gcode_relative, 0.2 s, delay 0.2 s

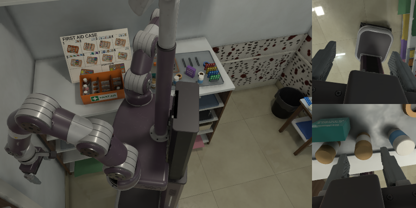R -48 -542 96, 0 1 -100, -95 -32 -1, 56. L 418 178 213, 0 0 -100, 0 -100 0, 94. Base. Camera -78 499 1168, 5 -60 -80, -99 -11 2

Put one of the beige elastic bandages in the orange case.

T1 G91 G1 X-0.3 Y0.4 Z-9.4
